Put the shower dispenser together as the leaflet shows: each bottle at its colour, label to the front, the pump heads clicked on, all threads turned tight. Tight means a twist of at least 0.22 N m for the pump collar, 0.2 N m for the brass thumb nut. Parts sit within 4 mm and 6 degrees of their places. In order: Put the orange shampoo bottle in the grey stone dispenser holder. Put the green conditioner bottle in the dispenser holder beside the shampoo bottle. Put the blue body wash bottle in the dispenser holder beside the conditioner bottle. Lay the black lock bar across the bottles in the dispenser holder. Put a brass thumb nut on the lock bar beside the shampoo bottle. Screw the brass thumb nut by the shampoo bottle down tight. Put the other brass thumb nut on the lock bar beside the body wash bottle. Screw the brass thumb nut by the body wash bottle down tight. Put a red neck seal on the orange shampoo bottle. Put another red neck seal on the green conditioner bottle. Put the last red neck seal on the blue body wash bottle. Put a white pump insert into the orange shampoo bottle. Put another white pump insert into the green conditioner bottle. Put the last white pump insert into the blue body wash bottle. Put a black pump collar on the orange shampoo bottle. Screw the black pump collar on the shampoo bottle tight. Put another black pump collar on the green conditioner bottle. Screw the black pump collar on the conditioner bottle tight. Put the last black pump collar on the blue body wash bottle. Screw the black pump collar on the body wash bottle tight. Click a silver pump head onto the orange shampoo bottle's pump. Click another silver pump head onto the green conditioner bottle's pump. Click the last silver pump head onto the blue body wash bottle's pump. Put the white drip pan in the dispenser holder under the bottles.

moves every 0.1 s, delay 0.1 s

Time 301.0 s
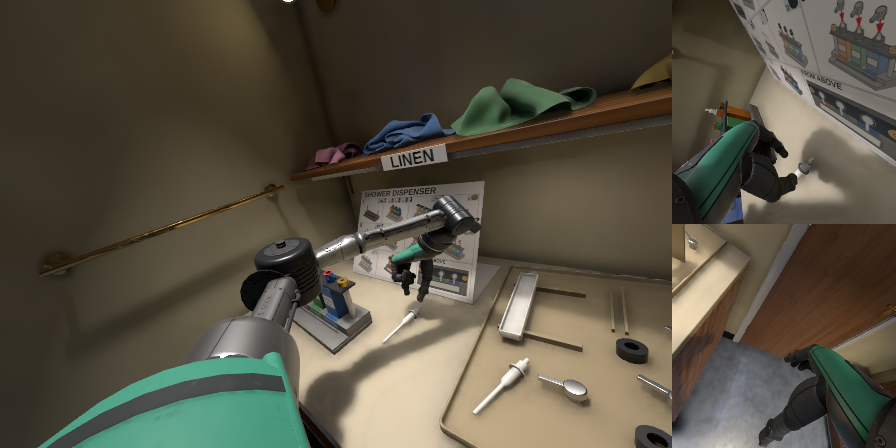C516 R592586208500600500592500540096t515488623i521606624m504606625r487607622l472604602e554583127 L521595388471594482552500415014t515474624i516433625m507456574r490459566l479461559e468543347 E567509

L501528502
L501523501
L501513500500500499500
hold
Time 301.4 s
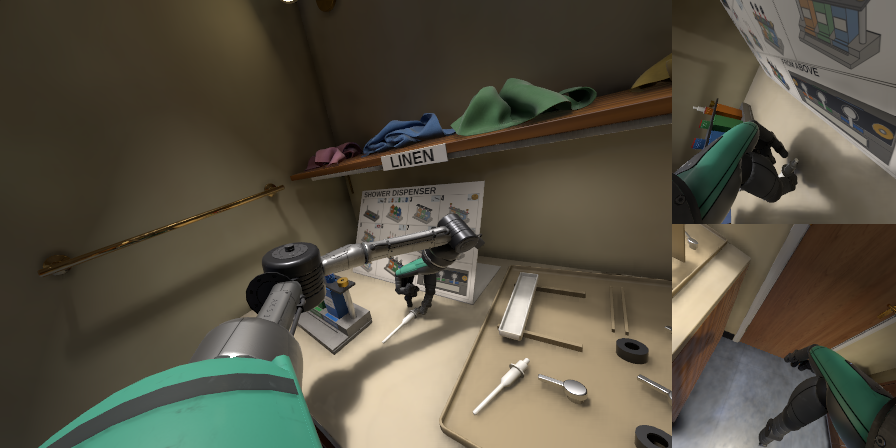C516 R592586208500600500592500540096t515488623i521606624m504606625r487607622l472604602e554583127 L521605388470594482552501415014t515474624i516433625m507456574r490459566l479461559e469545346 E567509

L499500499
Lt500498500i500502500
Lt500496500i500504500
L500500500t500496500i500504500
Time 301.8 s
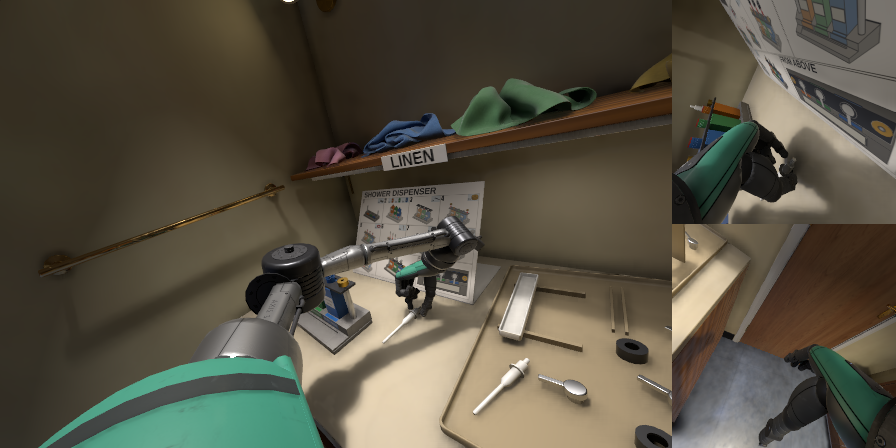C516 R592586208500600500592500540096t515488623i521606624m504606625r487607622l472604602e554583127 L521605388471594482552500415012t515472624i516434625m507456574r490459566l479461559e469545346 E567509

Lt500496500i500505500
Lt500496500i500505500
Li500505500
Lt500496500i501505500
